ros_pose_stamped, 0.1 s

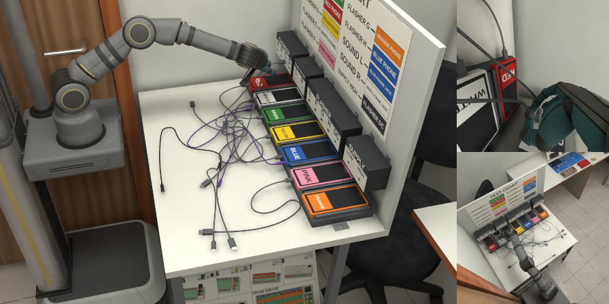R 698 92 923, 72 5 -69, -5 100 1, 5, tips 15 27 90, 17 51 91, 6 38 52. Base. Camera 253 -1234 1760, 16 74 -65, 97 -22 -1
pose: {position: {x: 0.6976, y: 0.0917, z: 0.9231}, orientation: {x: -0.022, y: 0.920, z: 0.017, w: 0.390}}
gripper: {position: 0.0050}
thumb: {thumb_x: 0.0146, thumb_y: 0.0266, thumb_z: 0.0900}
index: {index_x: 0.0172, index_y: 0.0507, index_z: 0.0913}
middle: {middle_x: 0.0056, middle_y: 0.0377, middle_z: 0.0525}
base: {forward: 0.0000, left: 0.0000, turn_left: 0.000}

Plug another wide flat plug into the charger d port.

pose: {position: {x: 0.7147, y: 0.0948, z: 0.9222}, orientation: {x: -0.014, y: 0.920, z: 0.017, w: 0.391}}
gripper: {position: 0.0000}
thumb: {thumb_x: 0.0161, thumb_y: 0.0411, thumb_z: 0.0825}
index: {index_x: 0.0185, index_y: 0.0362, index_z: 0.0818}
middle: {middle_x: 0.0056, middle_y: 0.0372, middle_z: 0.0528}
